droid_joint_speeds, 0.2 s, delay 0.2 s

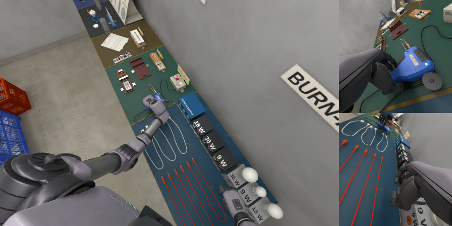R joints -48 31 128 41 -40 -31, 220 -289 93, 4 3 -100, 77 63 5, 10, tips 15 29 109, 22 64 110, 5 44 74, -11 40 66, -27 38 59. L joints 10 -3 65 -45 -65 85, 485 347 26, 2 6 -100, -37 -93 -7, 45, tips 15 -19 124, 24 -86 126, 5 -72 126, -13 -71 122, -34 -74 109. Torso joints 598. Base. Camera 208 29 885, 31 19 -93, 52 -85 0

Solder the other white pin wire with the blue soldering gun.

[-0.01, 0.00, 0.00, 0.00, 0.00, 0.00, 0.90, 0.000, 0.000, 0.000, 0.000, 0.000, 0.000, 0.000, 0.000, 0.000, 0.000, 0.000, 0.000, 0.000, 0.000, 0.000, -0.10, -0.09, 0.38, -0.27, -0.18, -0.11, 0.25, 0.000, 0.037, -0.001, 0.003, -0.034, 0.000, 0.000, -0.030, -0.002, -0.002, -0.032, 0.000, -0.005, -0.021, 0.000, 0.000, 0.000, 0.000, 0.00]
